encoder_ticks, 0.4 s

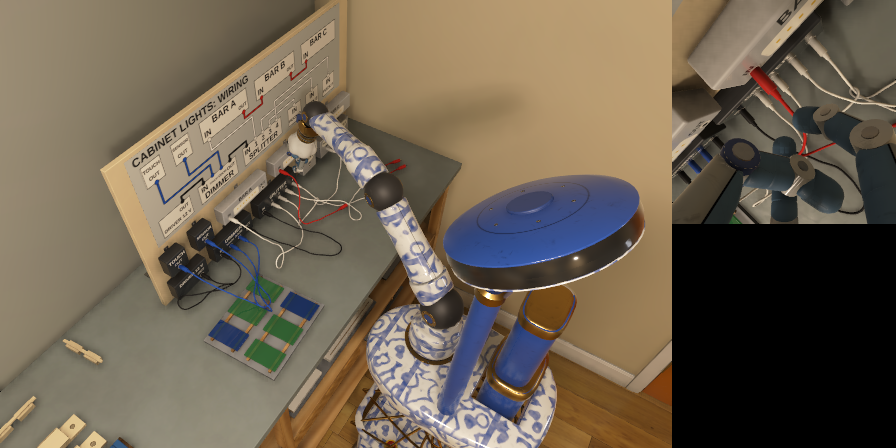R joints 13 39 -13 53 16 68 139, 685 -190 210, 37 -2 -93, -89 -28 -35, 24, tips 0 28 102, 14 8 146, -13 8 146. Torso joints 477. Base. Camera -139 760 1360, 38 -54 -76, -82 -57 0
2197,2492,1901,2653,2235,2823,3629,24,0,28,102,14,8,146,-13,8,146,477,0,0,2048

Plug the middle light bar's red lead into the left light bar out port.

2196,2465,1937,2686,2126,2841,3266,23,0,28,102,13,8,146,-13,8,146,477,0,0,2048
